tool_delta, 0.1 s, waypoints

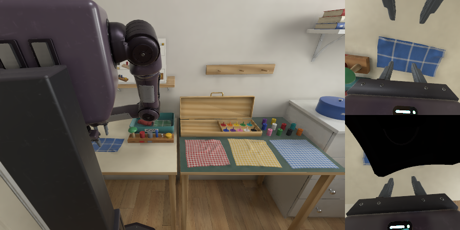R -459 576 716, -1 93 37, 100 0 1, 49. L -461 579 833, 0 100 0, -100 0 -3, 49. Base. Camera 1482, -1 48 88, 100 2 0

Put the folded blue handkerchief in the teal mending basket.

R499502499500500499500 L502497499 B508508492
